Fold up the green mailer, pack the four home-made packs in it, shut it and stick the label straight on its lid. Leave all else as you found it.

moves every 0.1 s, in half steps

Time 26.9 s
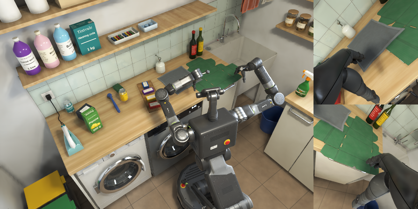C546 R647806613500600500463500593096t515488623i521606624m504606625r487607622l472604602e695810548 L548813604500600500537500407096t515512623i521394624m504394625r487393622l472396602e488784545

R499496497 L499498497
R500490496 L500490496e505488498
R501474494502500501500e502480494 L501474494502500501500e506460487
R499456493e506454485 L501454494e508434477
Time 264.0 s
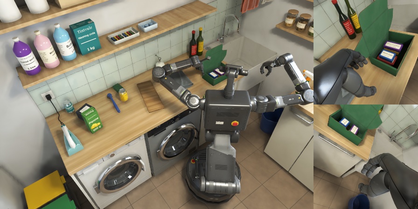C546 R695799611500600500452500588025t515527625i524567625m506567625r490540566l478539560e735790531 L574802635534594500498501400064t515493625i521414626m504414626r487413622l474416611e483762581

hold
Ll500499499
hold
hold
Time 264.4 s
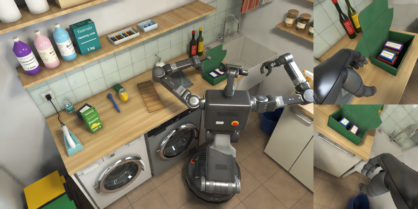C546 R695799612500600500452500588025t515527625i524567625m506567625r490540566l478539560e735790531 L575802635534594500499500400064t515493625i521414626m504414626r487413622l474417611e484762582

B500500503
B500500511
B500500523
B500500535
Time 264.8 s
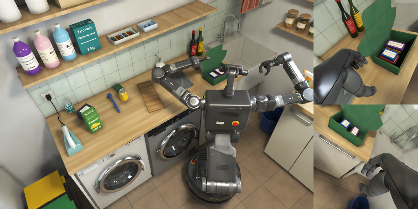C546 R692799615500600500449500586025t515527625i524567625m506567625r490540566l478539560e735790535 L571802635534594501502500400064t515493625i521414626m504414626r487413622l474418611e482762578

B500500546
B500500556
B500500564
B500500570
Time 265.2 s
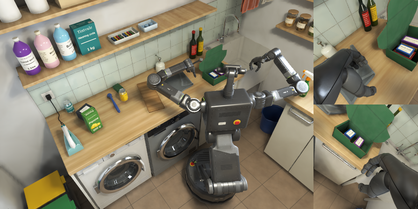C546 R676799628500600500436500577025t515527625i524567625m506567625r490540566l478539560e731790557 L553802629533594506518500402064t515493625i521414626m504414626r487413622l474418611e474762559

B500500575
B500500576
B500500577
B500500577
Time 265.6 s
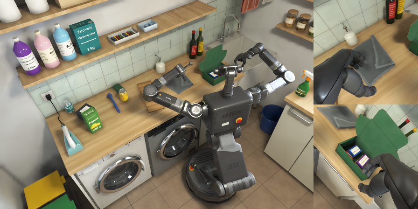C546 R648799643500600500420500560025t515527625i524567625m506567625r490540566l478539560e719790586 L529802616531594514540500408064t515493625i521414626m504414626r487413622l474418611e468762529

B500500572
B500500567
B500500561
B500500552
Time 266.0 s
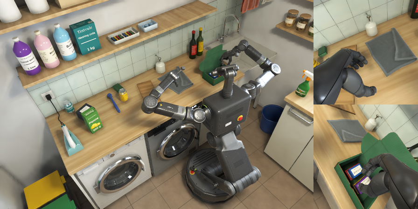C546 R622799651500600500410500543025t515527625i524567625m506567625r490540566l478539560e702790609 L511802600528594520557500418064t515493625i521414626m504414626r487413622l474418611e469762502

B500500540
B500500529
B500500518
B500499507
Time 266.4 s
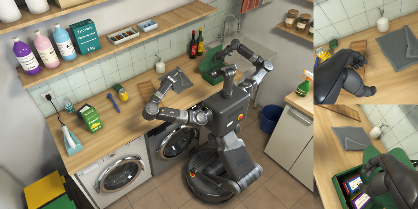C546 R609799653500600500406500534025t515527625i524567625m506567625r490540566l478539560e693790619 L503802591526594522565500424064t515493625i521414626m504414626r487413622l474418611e471762490

B498493500
B494483499
B490473500
B486463500
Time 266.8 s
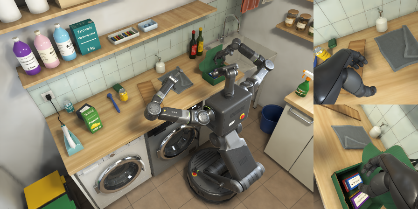C546 R614799654500600500406500534025t515527625i524567625m506567625r490540566l478539560e700790621 L508802592526594523565500424064t515493625i521414626m504414626r487413622l474418611e477762492

B483454499
B482448500
B480443500
B479441500
